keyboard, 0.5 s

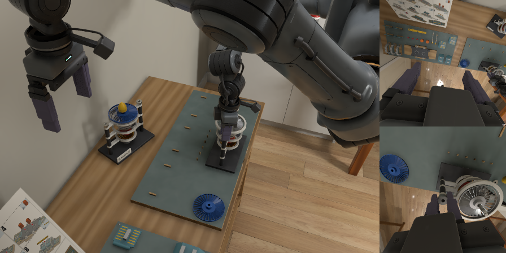R 147 850 885, 0 100 0, -7 0 100, 21. L -210 417 499, 0 100 0, 32 0 95, 94. Base. Camera 1042, 2 68 73, 100 -3 0

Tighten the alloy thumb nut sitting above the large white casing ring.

R> e1 z10
